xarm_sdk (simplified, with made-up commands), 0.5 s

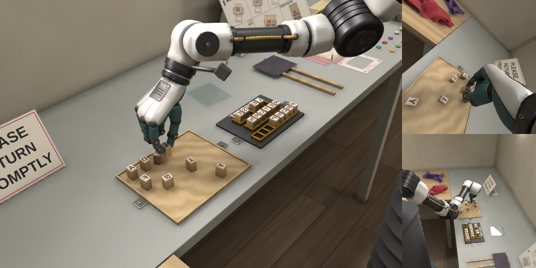R 553 -366 76, 0 0 -100, 94 35 0, 3, tips 15 33 124, 16 58 126, 6 44 69, -9 40 61, -21 40 55. Base. Camera 737 274 604, -31 -74 -60, -91 41 -3
arm.set_servo_cartesian([553.0, -366.1, 76.2, 179.8, 0.1, 110.7])
arm.set_gripper_position(26)
arm.move_thumb(14.8, 33.3, 124.2)
arm.move_index(15.7, 58.4, 125.6)
arm.move_middle(6.0, 44.0, 68.6)
arm.move_ring(-9.5, 40.3, 60.8)
arm.move_little(-21.0, 39.8, 54.9)
base.move(0.0, 0.0, 0.0)

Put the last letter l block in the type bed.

arm.set_servo_cartesian([420.2, -403.0, 76.2, 179.8, 0.1, 111.1])
arm.set_gripper_position(0)
arm.move_thumb(15.9, 44.6, 121.0)
arm.move_index(17.5, 47.1, 121.4)
arm.move_middle(6.0, 44.1, 64.5)
arm.move_ring(-10.0, 40.7, 57.1)
arm.move_little(-21.2, 41.0, 51.5)
base.move(0.0, -0.2, 0.0)
